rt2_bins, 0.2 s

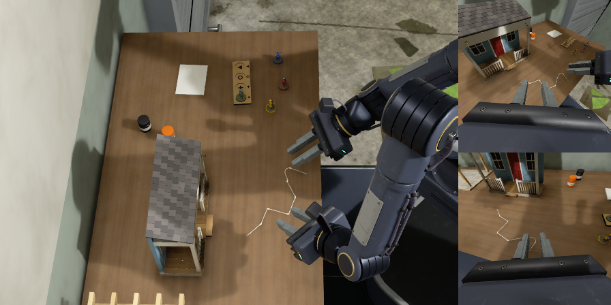R 349 361 48, 36 72 -59, 89 -45 0, 22. L 220 507 128, 83 -3 -56, -3 -100 0, 28. Camera -236 966 1451, 42 -31 -85, -67 -74 -7

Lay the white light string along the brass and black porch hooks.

0 128 128 128 128 128 128 203 128 128 128 128 128 128 189
